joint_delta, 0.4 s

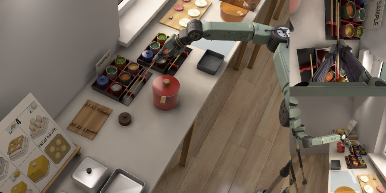R joints 65 95 -89 96 -89 52 -66, 874 -93 107, 56 27 -78, 80 5 59, 6. Torso joints 602. Base. Camera 335 884 1247, 32 -52 -79, -84 -54 1

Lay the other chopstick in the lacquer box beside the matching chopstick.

R640466515548525485397494 B500500500
